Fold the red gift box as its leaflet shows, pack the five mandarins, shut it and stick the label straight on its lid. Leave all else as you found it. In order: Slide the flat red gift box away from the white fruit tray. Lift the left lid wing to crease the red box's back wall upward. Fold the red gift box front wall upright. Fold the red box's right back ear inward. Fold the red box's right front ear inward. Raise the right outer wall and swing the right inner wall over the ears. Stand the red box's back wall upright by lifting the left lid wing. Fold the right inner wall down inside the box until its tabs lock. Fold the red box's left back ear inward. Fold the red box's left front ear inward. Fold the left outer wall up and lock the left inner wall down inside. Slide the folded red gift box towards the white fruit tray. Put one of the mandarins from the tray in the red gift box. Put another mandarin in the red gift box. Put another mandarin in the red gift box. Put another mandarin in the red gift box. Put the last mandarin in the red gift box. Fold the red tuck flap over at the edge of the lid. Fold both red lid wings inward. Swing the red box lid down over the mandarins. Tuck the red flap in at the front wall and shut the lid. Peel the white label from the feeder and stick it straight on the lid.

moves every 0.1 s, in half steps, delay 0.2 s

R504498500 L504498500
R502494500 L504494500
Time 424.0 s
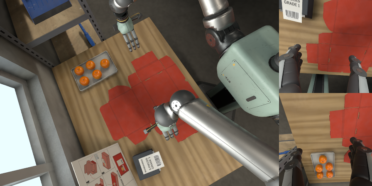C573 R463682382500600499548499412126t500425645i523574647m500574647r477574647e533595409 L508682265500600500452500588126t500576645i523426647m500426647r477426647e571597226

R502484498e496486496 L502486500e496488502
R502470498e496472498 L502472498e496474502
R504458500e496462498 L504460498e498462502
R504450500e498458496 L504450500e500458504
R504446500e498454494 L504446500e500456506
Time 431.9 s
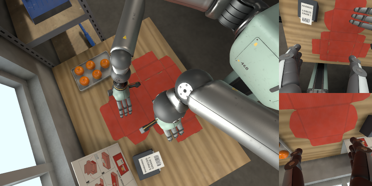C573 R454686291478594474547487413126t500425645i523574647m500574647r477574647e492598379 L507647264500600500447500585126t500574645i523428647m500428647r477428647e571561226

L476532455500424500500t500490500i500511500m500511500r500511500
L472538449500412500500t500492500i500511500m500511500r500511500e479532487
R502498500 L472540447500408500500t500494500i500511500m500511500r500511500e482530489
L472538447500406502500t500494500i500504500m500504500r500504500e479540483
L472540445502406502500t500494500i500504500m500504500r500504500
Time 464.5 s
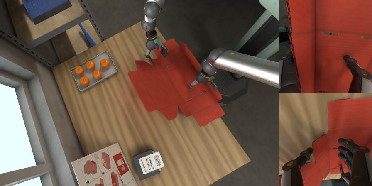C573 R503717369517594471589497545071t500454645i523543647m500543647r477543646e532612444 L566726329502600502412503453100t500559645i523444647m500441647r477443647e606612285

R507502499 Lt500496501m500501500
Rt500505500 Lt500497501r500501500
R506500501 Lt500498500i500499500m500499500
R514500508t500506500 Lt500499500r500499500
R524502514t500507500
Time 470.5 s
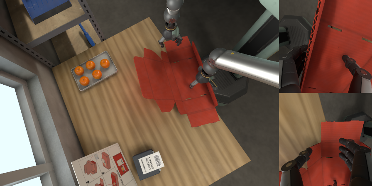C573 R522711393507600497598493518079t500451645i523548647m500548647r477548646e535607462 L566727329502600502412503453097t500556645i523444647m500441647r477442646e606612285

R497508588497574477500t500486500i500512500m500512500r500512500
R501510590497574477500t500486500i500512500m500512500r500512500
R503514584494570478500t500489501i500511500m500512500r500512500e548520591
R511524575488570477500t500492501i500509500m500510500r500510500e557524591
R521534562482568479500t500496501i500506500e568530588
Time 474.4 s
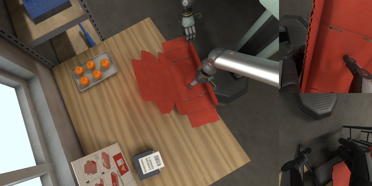C573 R553737418513591460529458414068t500454645i523540647m500540646r477540646e558626504 L565727329502600502412503453101t500560644i523444647m500441647r477443646e606612285

R444498494502486501500r500511501 L505514496
R447498493502486501500r500515501 L504514497
R455496491500486500500i500505500m500505500r500511500 L504514497
R466490495500490500500r500508500
R481482501502494501500 L507512499
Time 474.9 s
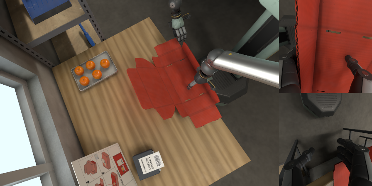C573 R538737417519591462541458419066t500458645i523542647m500542646r477543647e552625496 L564727328502600502412503453105t500564644i523444647m500441647r477443646e606612285

R493460505503492504500
R494438506505486507500r500501500
R488418498509476517500r500499500
R477406483511464522500r500496500
R466410458509454525500r500495500e468458459
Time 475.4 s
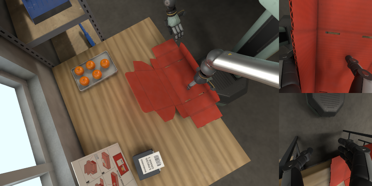C573 R533727418518592467552462423069t500456645i523542647m500543646r477548647e552621498 L564727328502600502412503453106t500565644i523444647m500441647r477443646e606612285

R461424435505446524500
R458438415501442523500r500497500
R459452401496440520500
R457460396492436518500
R453466396493436517500e461468401
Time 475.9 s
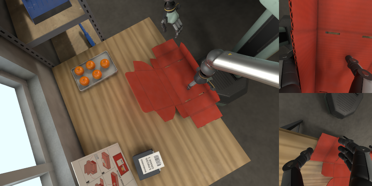C573 R523706402509597477588481456069t500456645i523542647m500543646r477544647e541611481 L564727328502600502412503454106t500565644i523444647m500441647r477443646e606612285

R442478403490436515500
R429492415487434511500 L507512499
R420510430486434508500
R418520441485438506500
R435518457488452505500
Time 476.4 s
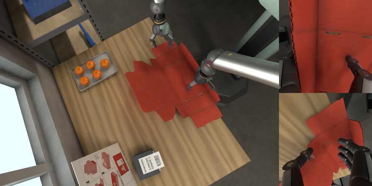C573 R507701376513596474598492517069t500456645i523542647m500543646r477543647e533607454 L564727328502600502412503454106t500565644i523444647m500441647r477443646e606612285

R456510471494470503500
R480502487496486503500
hold
R501500503
hold
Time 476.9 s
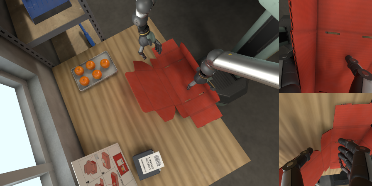C573 R494704368519594472588496548069t500456645i523542647m500543646r477543647e532609439 L564727328502600502411503454106t500565644i523444647m500441647r477443646e606612285

R501502498
R502512497 L507514499
R503526495500502500500
R504546493500506500500 L507516499
R505560491 L507518499
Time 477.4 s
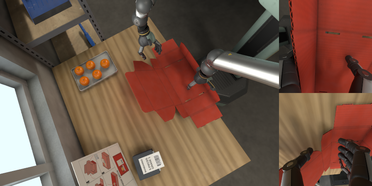C573 R494706368519594471588497548069t500456645i523542647m500543646r477543647e532611439 L564727328502600502412503453106t500565644i523444647m500441647r477443646e606612285

R512558495500504500500
R521544500
R531520506
R541500513e499490534
R548486517502500501500
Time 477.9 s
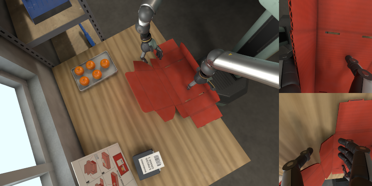C573 R497719367518594471589497545069t500456645i523542647m500543646r477543647e531618440 L564727328502600502412502453106t500565644i523444647m500441647r477443646e606612285

R552480518503500502500
R559484517507500504500
R565490515510500506500
R569494508513498505500
R569496499517498507500
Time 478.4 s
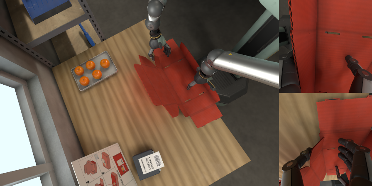C573 R511716372515595474590498544070t500455645i523542647m500543646r477543647e532613451 L564727328502600502412502453106t500565644i523444647m500441647r477443646e606612285

R564494483520498509500
R559494469522500510500t500502499
R548494456522500510500
R535492449520498509500e506484403
R520484463515498506500t500502500e510482421
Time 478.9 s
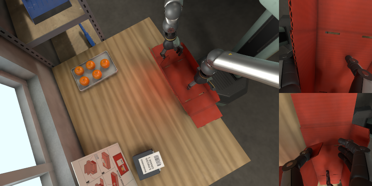C573 R528715369507599491590497544070t500455645i523542647m500543646r477543647e532610438 L564727328502600502412502453106t500565644i523444647m500441647r477443646e606612285

R507474488510500506500
R498460529505500503500
R495452563
R503452586500500500500t500499500
R519462593
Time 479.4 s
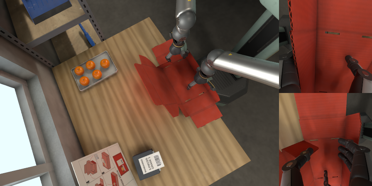C573 R531708367502600501590497544068t500457645i523542647m500543646r477543647e533603436 L564727328501600502411502454106t500564644i523444647m500441647r477443646e606612286

R537478589499500502500
R549496577498500503500e511496575
R544506557
R534508537501500503500
R519504515
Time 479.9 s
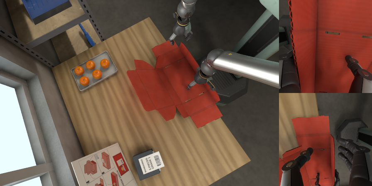C573 R539702390500600500590500544069t500456645i523542647m500543646r477543647e535600458 L564727328502600501412502453106t500565644i523444647m500441647r477443646e606612285

hold
hold
hold
R497514496
R494530490
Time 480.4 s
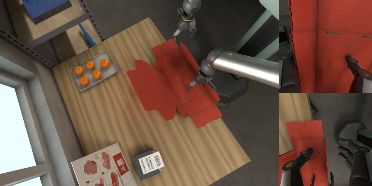C573 R542702394499600500590501544069t500456645i523542647m500543646r477543647e535601460 L564727328502600502412502453106t500565644i523444647m500441647r477443646e606612285

R488550484
R481560480
R465550476
R453532469
R445512458e496502454
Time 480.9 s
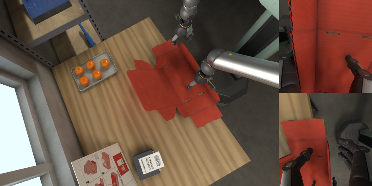C573 R538714390500600500590500544069t500456645i523542647m500543646r477543647e533608454 L564727328502600502412502453106t500565644i523444647m500441647r477443646e606612285

R445500447
R459494434
R479496427 Lt500494501i500498500m500501500r500499500
R501498425
R524498429r500496499
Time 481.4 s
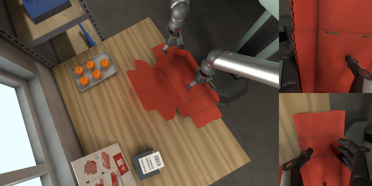C573 R525716376500600500590500544069t500456645i523542647m500543646r477545647e532609438 L564727328501600501412502453106t500565644i523444647m500441647r477443646e606612285

R546500441 Lt500493502i500501500r500501500
R559500455
R556502474r500499500
R544500486
R526500494r500501501
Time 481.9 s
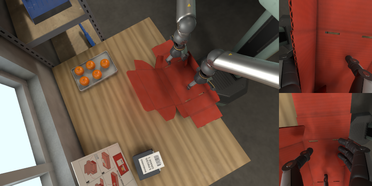C573 R535716361499600500590500545069t500456645i523542647m500543646r477541646e533611425 L564727328501600501411502453106t500565643i523443647m500441647r477443646e606612285

hold
R504502500r500504500
Rr500505500
Rr500506500
Rr500507500
R499500502r500508500
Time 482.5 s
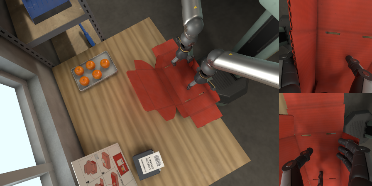C573 R539716359500600500590500544069t500456645i523542647m500543646r477539647e533611424 L564727328501600501411502454107t500566643i523444647m500441647r477443646e606612285

R486498508r500508500
R469494519r500508500e497488517
R445488541r500506499
R435484560
R436482581499506497500r500501500
R448480593500514496500t500498500i500502500m500502500r500499500
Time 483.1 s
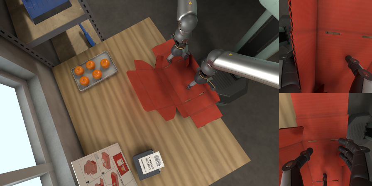C573 R529714367500600500590500544069t500456645i523542647m500543646r477547646e532608433 L564727328501600501411502454106t500565643i523444647m500441647r477443646e606612285

R467486596498530492500t500494500i500506500m500505500r500501500
R481496592498546487500t500491500i500509500m500509500r500504500e507506595
R491504594497560480500t500489500i500511500m500511500r500508500e513512592
R497506592497570477500t500488500i500512500m500512500r500511500
R501508590497574477500t500487500i500512500m500512500r500512500
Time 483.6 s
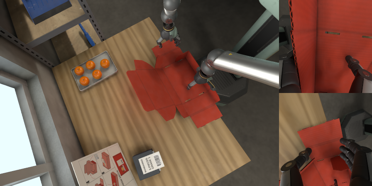C573 R520712393510599496599491512083t500449645i523550647m500550647r477551646e534608459 L564727328501600501412502453106t500565643i523444647m500441647r477443646e606612285

R501510590497574477500t500488500i500512500m500512500r500512500
R502510588497572477500t500488500i500512500m500512500r500512500
R503512584497572477500t500489501i500510500m500512500
R511522575489572478500t500491501i500509500r500508500
R522536563481568480500m500505500r500506500
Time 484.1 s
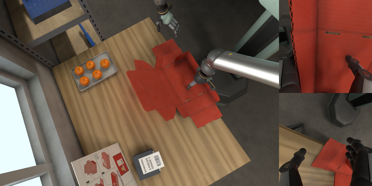C573 R521714417523595480579470447119t500432645i523569647m500569647r477568647e544616487 L564727328501600501412502453106t500565643i523444647m500441647r477443646e606612285

R532548550476568482500t500495499r500504500
R539556538470566483500t500497499
R543558533469564485500
R541554530470558488500
R531540522477544492500
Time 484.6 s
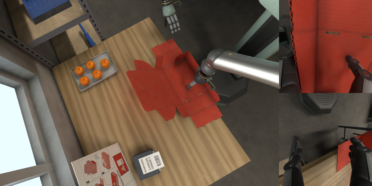C573 R529727430516583446528444422126t500425645i523574647m500574647r477574646e565623510 L564727328501600501412502453106t500565643i523444647m500441647r477443646e606612285

R522526514485530494500
R510512503492514498500
hold
hold
R503500499500500500500
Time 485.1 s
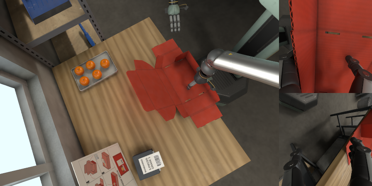C573 R533734434505574433506433426126t500425645i523574647m500574647r477574646e572623515 L564727328501600501412502453106t500565643i523444647m500441647r477443646e606612285

hold
R501502498
R500512496
R498524495497500501500 L507518499
R496540491496500500500
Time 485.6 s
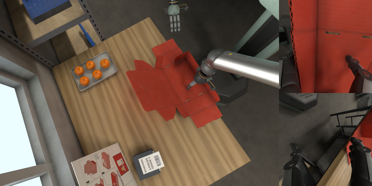C573 R533735433505574433506433426126t500425645i523574647m500574647r477574646e571624514 L564727328501600501412502453106t500565643i523444647m500441647r477443646e606612285

R497554485494500499500
R500548470494502499500
R506534460
R509514450499500502500
R510494446501496503500t500502500i500498500m500498500r500498500
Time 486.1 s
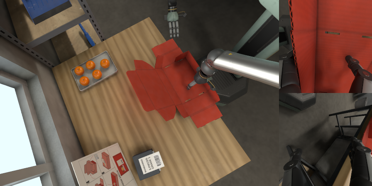C573 R533746427505571430505430429126t500425645i523574647m500574647r477574646e563630507 L564727328501600501412502453106t500565643i523444647m500441647r477443646e606612285

R505474455503490502500t500505500i500495500m500495500r500495500
R497460469506484501500t500505500r500495500
R492446482508478502500t500504500i500496500m500496500r500496500
R490436490509474500500t500504501i500499500m500499500r500499500e490472494
R491432488509472500500t500515504i500493502m500493502r500494502
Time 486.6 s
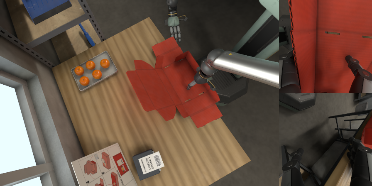C573 R534739418511574433514432428121t500430645i523569647m500569647r477568647e560628505 L564727328501600501412502453106t500565643i523444647m500441647r477443646e606612285

R489432483510470503500t500528504i500487503m500486503r500487503
R493436476511468504500t500536502i500482503m500481503r500483502
R494438469510470503500t500527500m500486502
R495440463510474503500i500491500m500491500r500492499
R497444460511478504500t500512497i500492499m500492499r500493499
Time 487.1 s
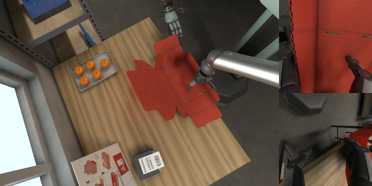C573 R531722413526580445536440429074t500460649i523553650m500552650r477550650e555622501 L564727328501600501412502453106t500565643i523444647m500441647r477443646e606612285

R497448452510486506500t500511496i500491499m500491499r500493499
R497454448509494505500t500512494i500490498m500490498r500491498e469478465
R494458444509498505500t500487498i500493497m500494497r500495497
R494462442509500505500t500488499i500495497m500496497r500497497
R496466438509502505500t500484501i500502499m500502499r500503498
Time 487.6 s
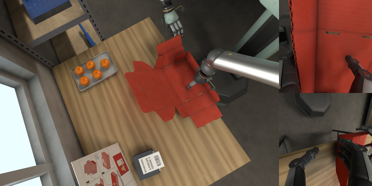C573 R530709401528585456546448428048t500473645i523540648m500539648r477537648e547617492 L564727328501600501412501453106t500565643i523444647m500441647r477443646e606612285

R497472439509506505500t500488500i500507500m500507500r500509499
R497476436509508505500t500488500i500510500m500510500r500515500
R495478435509508505500t500499500i500499500m500499500r500506500
R493480434507508504500t500499500i500500499m500500499r500506500
R495486435505508503500t500499500i500500499m500499500r500504500e477484439
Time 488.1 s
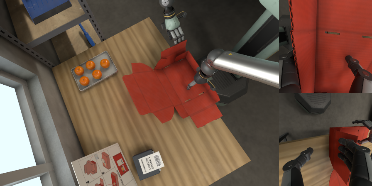C573 R529701384522590462545456422073t500454645i523545647m500545647r477546646e540613478 L564727328501600501412502453106t500565643i523444647m500441647r477443646e606612285

R500494438504508505500i500502500m500502500
R504500440504506505500t500499499i500501500m500501500r500503500
R511512444505504503500r500502500
R517522448505502503500t500501500i500498500m500498500r500500501
R520534456505502503500t500502500r500498501
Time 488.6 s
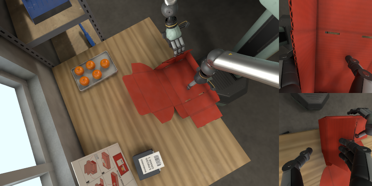C573 R528700368517592465541461417072t500454645i523544646m500544646r477545646e534611463 L564727328501600501412502453106t500565643i523444647m500441647r477443646e606612285

R518538464505500503500t500507500i500497500m500497500r500496500
R514534476505500503500t500511499i500495500m500495500r500494500
R508522486t500501500i500500501m500501500r500499500
R504512493502500501500t500497500r500501500
Rm500505501
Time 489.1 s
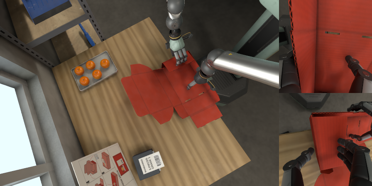C573 R532708360515594468541465416059t500461644i523539646m500539646r477540646e532615452 L564727328501600501412502453106t500565643i523444647m500441647r477443646e606612285

Ri500503500m500502500
Ri500503500
Rt500502500i500499500m500498500r500498500
R501504498t500505500i500495500m500495500r500495500
Ri500495500
R500504496t500505500i500495500m500495500r500495500 L509510500
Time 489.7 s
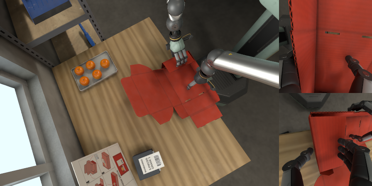C573 R532709360515594469541465416066t500458645i523541646m500541647r477540646e532615452 L564727328501600501412502453106t500565643i523444647m500441647r477443646e606612285

R500506496t500502500i500498500m500499500r500499500 L512496500
R500506496t500512499i500494500m500494500r500494500 L513472501
R502504497t500521496i500490499m500490499r500490499 L512446502t500495501i500498500r500499500
Rt500523495i500488499m500488499r500488499 L509418496
R505500498i500489498m500489498r500489498 L507404488504496497500t500499500i500502500m500501500r500503500
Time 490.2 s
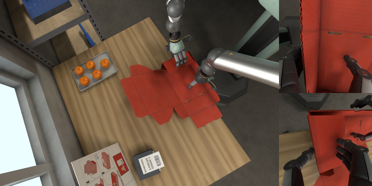C573 R532710359515594469541465416053t500465645i523536646m500536647r477535646e532616451 L565721328505600503411506454100t500559645i523444647m500441647r477443646e607609284

Rt500511498i500492499m500492499r500492499 L500404468515488502500t500496500i500506500m500505500r500506500e551448457
Rt500505500m500495500r500495500 L494410444527480508500t500493500i500510500m500508500r500510500
Rt500501501i500497501 L491424417543468513500t500490500i500511500m500511500r500511500
Rt500499501i500498501m500499501r500498501 L489442400555458517500t500490500i500512500m500512500r500512500
Rt500499501i500500501r500499501 L486454389563452519500t500492500i500512500m500512500r500512500
